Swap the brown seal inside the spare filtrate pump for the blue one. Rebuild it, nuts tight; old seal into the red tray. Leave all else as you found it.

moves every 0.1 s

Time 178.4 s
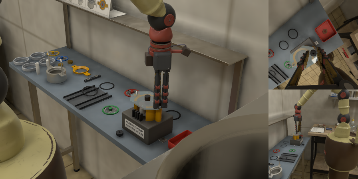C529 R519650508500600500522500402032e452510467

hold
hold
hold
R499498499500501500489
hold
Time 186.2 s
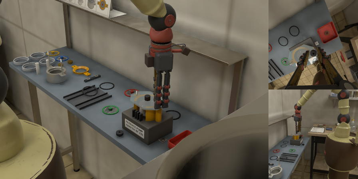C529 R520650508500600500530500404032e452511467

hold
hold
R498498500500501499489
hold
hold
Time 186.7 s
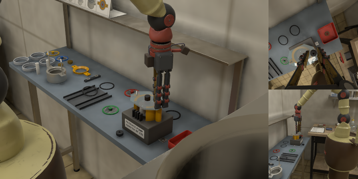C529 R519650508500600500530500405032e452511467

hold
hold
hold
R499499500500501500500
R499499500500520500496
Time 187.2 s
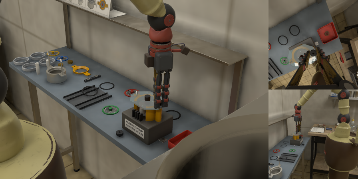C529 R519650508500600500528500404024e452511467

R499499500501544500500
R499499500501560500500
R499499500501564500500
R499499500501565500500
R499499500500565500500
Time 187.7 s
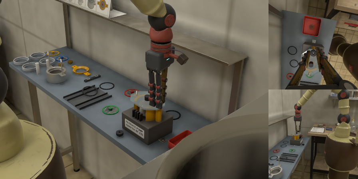C529 R520650508500600500432500427024e452511467

R499499500500565500500
R499499500500565500500
R499499500501565500500
R499499499500565499500
R499499499500565499500
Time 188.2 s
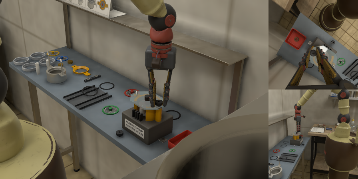C529 R520650508500600500405500530024e452511467

R499499499500565499500
R499499499501565499500
R499499499501565500500
R499499499500565500500
R499499499500564500500
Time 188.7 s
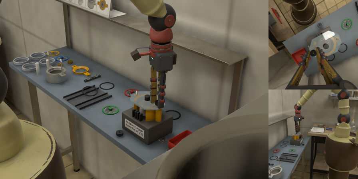C529 R520650508500600500486500599024e452511467

R499499499500564500500
R499499499500565500500
R499499499500565500500
R499499500500565500500
R499499500500565499500
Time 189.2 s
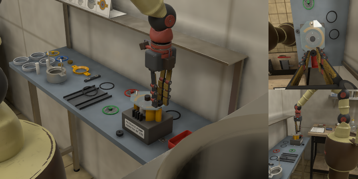C529 R519650508500600500583500556024e452511467

R499499500500565499500
R499499500500565500500
R499499500500565500500
R499499500500565500500
R499499500500563500500
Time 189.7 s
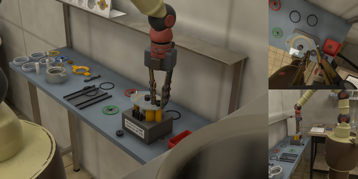C529 R519650508500600500591500459024e452511467

R499499500500544499500
R499499500500521499500
hold
hold
R499499500500499500510
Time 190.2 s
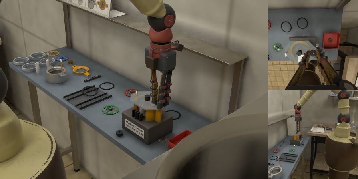C529 R519650508500600500568500427024e452511467

R499499500500499500508
hold
hold
hold
hold
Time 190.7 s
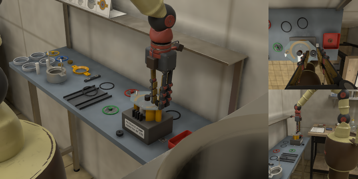C529 R520651508500600500569500427031e452511467

R498498499500499500500
R498497499500480500500
R498498499500456500500
R499498499500440500500
R499499499500436500500
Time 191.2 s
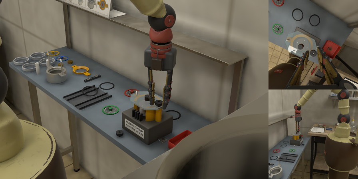C529 R519650508500600500598500479032e452511467

R499498499501435500500
R498498499500435500500
R499498499500435500500
R499498499500435500500
R499499499500435500500
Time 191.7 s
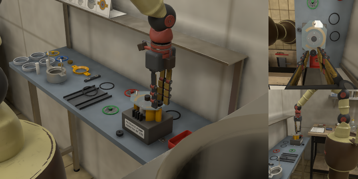C529 R520650508500600500561500579032e452511467

R499499499500436500500
R499498500500436500500
R499498500500435500500
R499498500500435500500
R499499500500435500500
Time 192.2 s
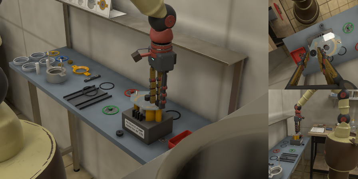C529 R520650508500600500455500589032e452511467

R499498500500435500500
R498498500500435499500
R498498500500436499500
R498498500500436500500
R499498500500435500500
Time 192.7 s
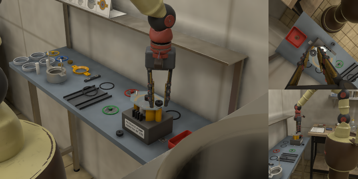C529 R520650508500600500400500498032e452511467

R499498500500435500500
R499499499500435500500
R498499499500435500500
R498498499500435499500
R498498500500436499500
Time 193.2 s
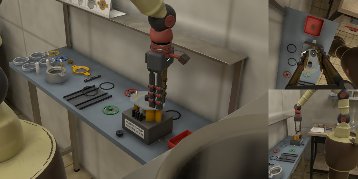C529 R520650508500600500459500409032e452511467

R498498500500436500500
R498499500500437500500
R499498499500455500500
R498498499500479500500
hold
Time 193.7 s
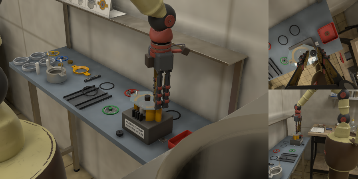C529 R519650508500600500531500405032e452511467

hold
hold
R499498499500500500489
hold
hold
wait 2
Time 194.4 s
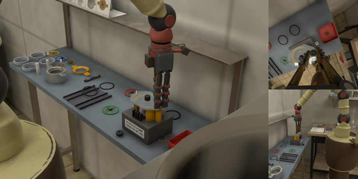C529 R519650508500600500531500405025e452511467

hold
R499499500500510500500
R499499500500532500500
R499499500500553499500
R499499500500563499500
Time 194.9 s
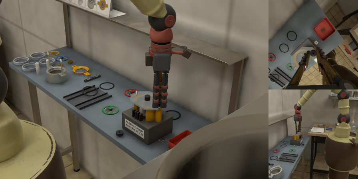C529 R519650508500600500492500400024e452511467

R499499500500565500500
R499498500500565500500
R499498500500565500500
R499498500500565500500
R499498500501565500500
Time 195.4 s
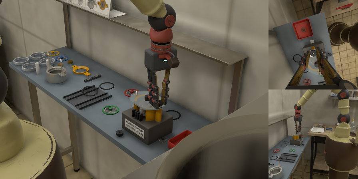C529 R520650508500600500407500464024e452511467

R499498499501565500500
R499498499500565500500
R499498499500565500500
R499498499500564500500
R499498499500564499500
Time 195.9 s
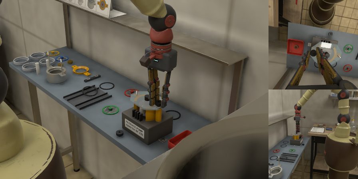C529 R520650508500600500427500568024e452511467

R499498499500565499500
R499498499500565500500
R499498499501565500500
R499498499500565500500
R499498500500565499500
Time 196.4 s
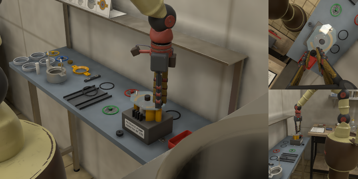C529 R520651508500600500530500595024e452511467

R499498500500565499500
R499498500500565499500
R499498500500565500500
R499498500500564500500
R499498500500564499500
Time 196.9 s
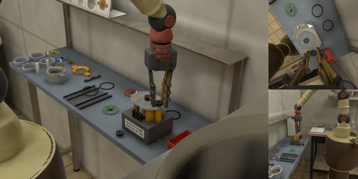C529 R519651508499600500599501515024e453511467

R499498500500565499500
R499498500500565499500
R499498500501556500500
R499497500501533500500
hold
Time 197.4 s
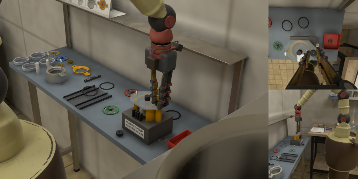C529 R519651508500600500569501428024e452511467

hold
hold
R499497500500500499508
hold
hold
hold
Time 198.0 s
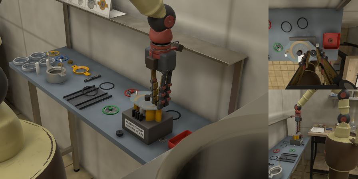C529 R519651508500600500568500427026e452511467

hold
hold
R498499499500490500500
R498499499500467500500
R498499499499447500500
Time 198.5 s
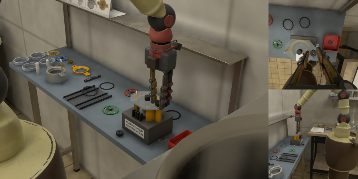C529 R520650508500600500580500441032e452511467

R498499498499437500500
R499498499500435500500
R499498499500435500500
R499498499500435500500
R498499499500435500500
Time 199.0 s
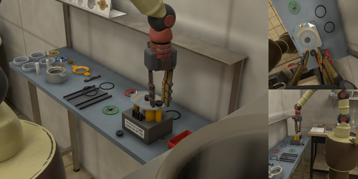C529 R520650508500600500589500545032e452511467

R499499499500436500500
R499498500500436500500
R499498500500435500500
R499498500500435500500
R499498499500435500500
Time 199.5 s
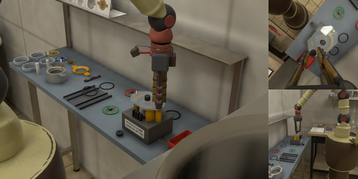C529 R520650508500600500498500600032e452511467

R499498499500435500500
R499498500500435500500
R499499500500436499500
R499498500500436499500
R498498500500435500500
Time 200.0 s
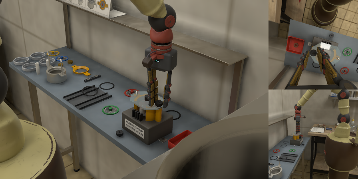C529 R520651508500600500414500552032e452511467

R498498500500435500500
R498499500500435500500
R498499499500435499500
R499498500500435499500
R498498500500436500500
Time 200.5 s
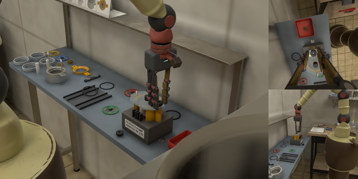C529 R520651508500600500423500436032e452511467

R498498500500436500500
R498498499500435500500
R498498499500435499500
R499498499500444500500
R498499499500468500500
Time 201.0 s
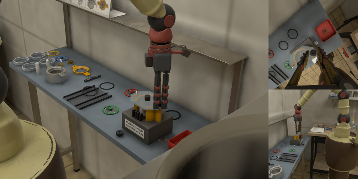C529 R519650508500600500521500402032e452511467

R499498500500489500500
hold
hold
R498499499500500500482
hold
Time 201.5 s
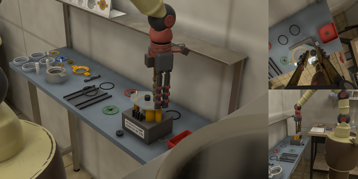C529 R519650508500600500531500405032e452511467

hold
R499498500
hold
hold
hold
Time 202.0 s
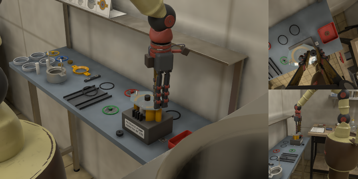C529 R519651508500600500531500405024e452511467

hold
R499498500500502500500
R499498500500518500500
R499498500500540499500
R499498500500554499500
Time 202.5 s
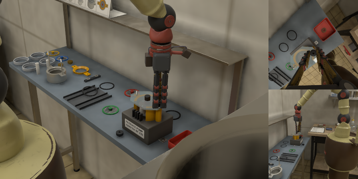C529 R519651508500600500496500400023e452511467

R499498500500558499500
R499498500500558500500
R499498499500559500500
R499498499500559500500
R499498499500559500500
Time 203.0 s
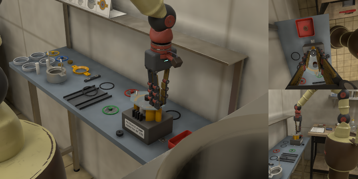C529 R520651508500600500413500451023e452511467

R499498499500558500500
R499497499500558500500
R499497499500551500500
R499497499500542500500
R499497499500535500500
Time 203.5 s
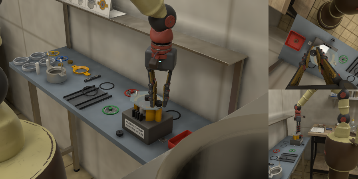C529 R520651508500600500406500534023e452511467

R499497499500534500500
R499497499500534499500
R499497499500533499500
R499497499500523500500
R499497499500511500500
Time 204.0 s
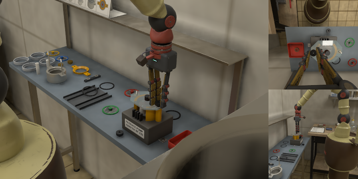C529 R520651508500600500433499574023e452511467

hold
hold
R499497500500501499511
hold
hold
hold
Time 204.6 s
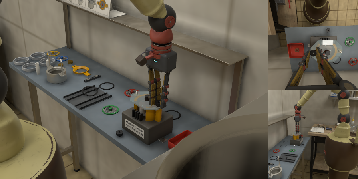C529 R520651508500600500433500575026e452511467

hold
hold
hold
R498495499
R497490499
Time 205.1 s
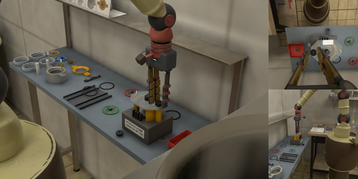C529 R520649508500600500434500575035e452511467

R491481500
R482475500
R467476502
R453484503
R449496503
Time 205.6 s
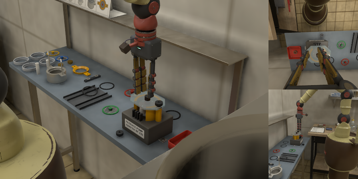C529 R506641509501600500434500575035e440504463

R453506503
R461519503
R469529503500501501500
R476542501
R482550500
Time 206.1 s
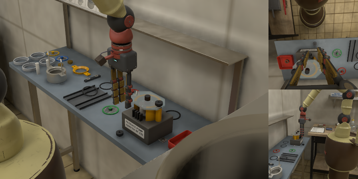C529 R489655510501600500435501576035e436505464

R487554499
R492551499
R496540499
R498527499
R500513499
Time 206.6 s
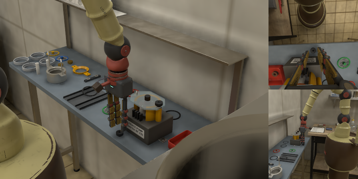C529 R486675510500600500434500576035e446515475

R499504499
hold
hold
hold
R500506499
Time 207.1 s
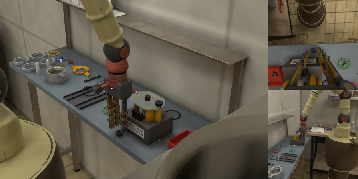C529 R486676510500600500434500576035e447516475

R500512499
R500515499
R500511500
R499506499
hold
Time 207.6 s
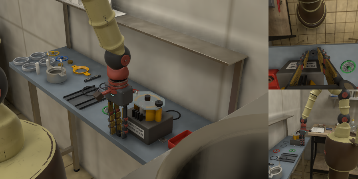C529 R486682510500600500434500576035e450520478

hold
R499499499
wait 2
R500499499
R500499499
hold
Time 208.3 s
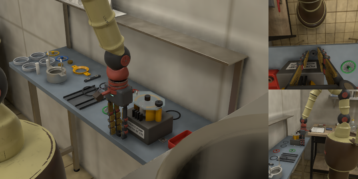C529 R486683510500600500434500576035e450520478

hold
R499498500500500500484
hold
hold
hold
hold
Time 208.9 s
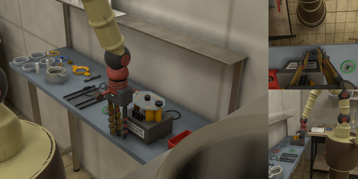C529 R486682510500600500434500576029e450520478

hold
hold
hold
hold
hold
R500495499
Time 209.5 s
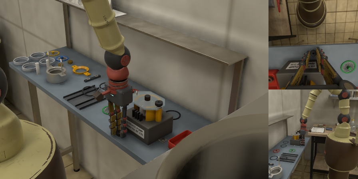C529 R486682510500600500434500576024e450520478

R500487499
R500474499500498500500
R500460500500496500500
R501449502500494500500
R503444504500493500500
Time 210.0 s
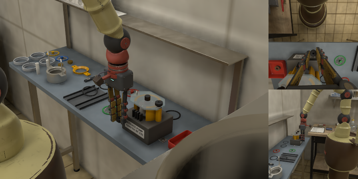C529 R487668511501600501431500572024e442512471

R506445508499492501500
R510449512499491501500
R514459517499491501500
R518471521500491500500
R522483526500492500500
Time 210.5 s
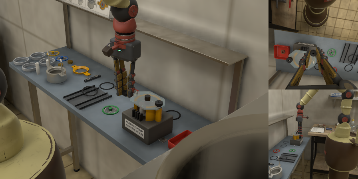C529 R494645519500600500420500560024e436504466

R525491530500493500500
R522498527500495500500
R515504517501497500500
R506506507
hold
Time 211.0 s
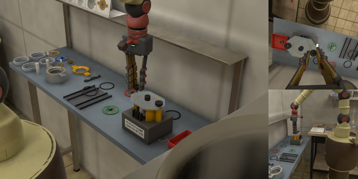C529 R502647528499600500417500555024e443508473

hold
R499498499
hold
hold
hold
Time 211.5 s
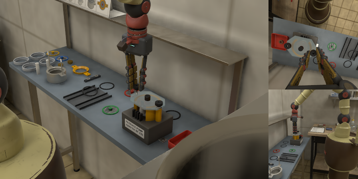C529 R502646528500600500417500555024e443509474

hold
hold
R499498499
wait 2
R500499499500486500500
R500501499500463499500
R500502500500444499500
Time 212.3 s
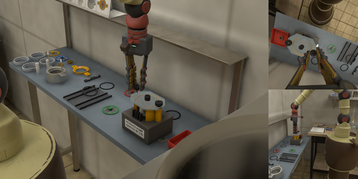C529 R502647528500600500407500536024e443509474

R499502501500437500500
R499501501500436500500
R498500500500436500500
R497499498500436499500
R497499497500436499500
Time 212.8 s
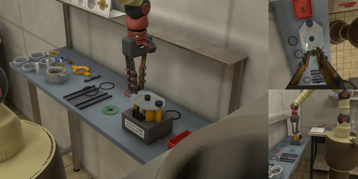C529 R501648529500600500426500433024e443509474

R498499497500436500500
R500500498500436500500
R500501499500436500500
R499501500500436500500
R499502500500449500500
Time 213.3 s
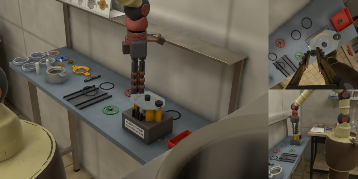C529 R501649528500600500527500404024e444509474

R500501500500473499500
R500501499500492499500
hold
hold
R500497500500500500500
hold
